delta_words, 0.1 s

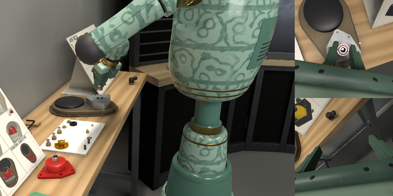R 151 469 1598, -77 62 16, 47 39 79, 110. L -182 453 1273, -38 88 29, 61 0 79, 27. Base. Camera 1422, 1 37 93, 100 -4 0

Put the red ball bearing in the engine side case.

L right 1 down 12 away 1 close 27 B500500500
